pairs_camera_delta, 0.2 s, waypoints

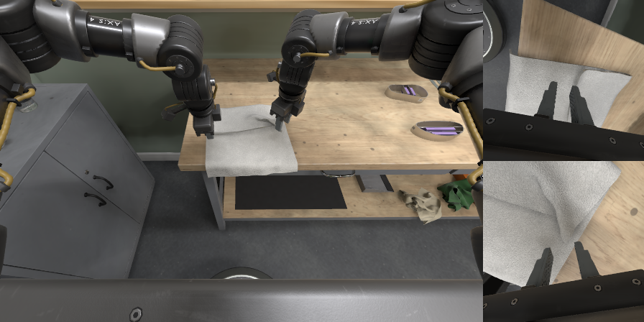R 140 -128 666, 2 48 88, 68 -65 34, 36. L -99 -93 615, 2 36 93, -8 -93 36, 22. Base. Head 0 54. Camera 675, 0 -58 -81

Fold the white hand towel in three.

R: position x=-2 y=-4 z=+8 rotation rx=-1.5 ry=+3.7 rz=+7.8 | L: position x=+0 y=+0 z=+0 | base forward=+0 left=+0 turn_left=+0.0
